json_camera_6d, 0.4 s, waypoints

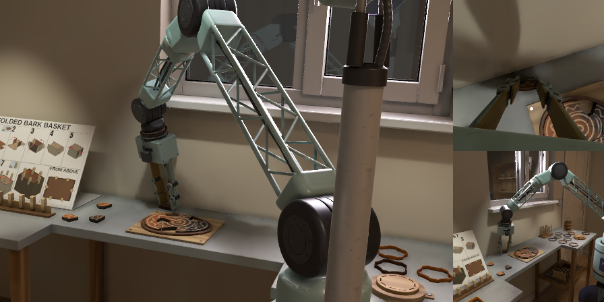R -201 168 1849, 14 91 40, 73 17 -66, 49. Base. Camera 586, 5 -98 -21
{"arm": {"position": [-0.201, 0.168, 1.849], "rotation": [0.665, -0.383, 0.641, 0.734, 0.174, -0.657], "gripper": 0.049}, "base": [0.000, 0.000, 0.000]}

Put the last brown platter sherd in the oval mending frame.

{"arm": {"position": [-0.200, 0.157, 1.844], "rotation": [0.665, -0.383, 0.641, 0.734, 0.176, -0.657], "gripper": 0.045}, "base": [0.000, 0.000, 0.000]}
